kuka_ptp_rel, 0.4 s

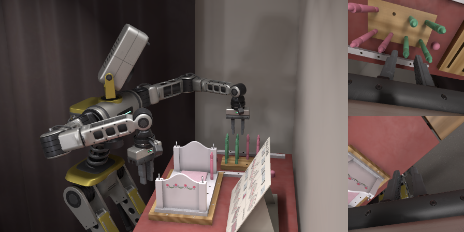R joints 119 68 -102 101 -76 102 -130, 411 -350 282, 0 1 -100, -28 -96 -1, 21. L joints 97 70 -96 84 92 -90 -62, 453 451 168, 0 1 -100, -97 -25 0, 32. Torso joints 368. Base. Camera 1107 -1484 951, -43 84 -32, 89 45 -3

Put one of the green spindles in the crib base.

R: PTP_REL {A1 -0.03, A2 0.05, A3 0.03, A4 0.04, A5 -0.02, A6 0.00, A7 -0.01}
L: PTP_REL {A1 -4.19, A2 -0.77, A3 -5.01, A4 -0.66, A5 -0.27, A6 9.05, A7 0.06}
